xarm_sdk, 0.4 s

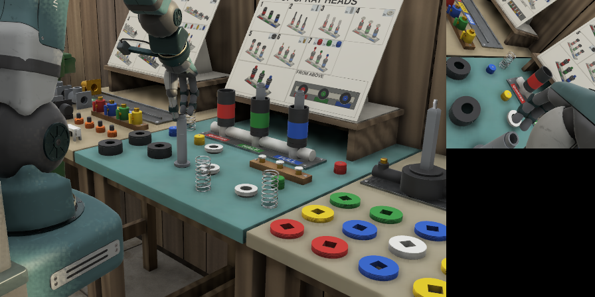R 537 125 123, 0 0 -100, 97 22 0, 39, tips 15 19 125, 24 74 125, 6 74 125. Base. Camera -337 -580 413, 78 53 -32, 57 -82 1
arm.set_servo_cartesian([537.2, 125.2, 123.2, -179.9, 0.0, 103.0])
arm.set_gripper_position(349)
arm.move_thumb(14.8, 19.4, 124.5)
arm.move_index(23.7, 73.8, 125.4)
arm.move_middle(6.3, 73.7, 125.4)
base.move(0.0, 0.0, 0.0)

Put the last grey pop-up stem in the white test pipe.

arm.set_servo_cartesian([537.4, 125.9, 103.5, -179.9, -0.1, 103.0])
arm.set_gripper_position(237)
arm.move_thumb(14.9, 25.7, 124.5)
arm.move_index(23.7, 66.4, 125.4)
arm.move_middle(6.3, 66.3, 125.4)
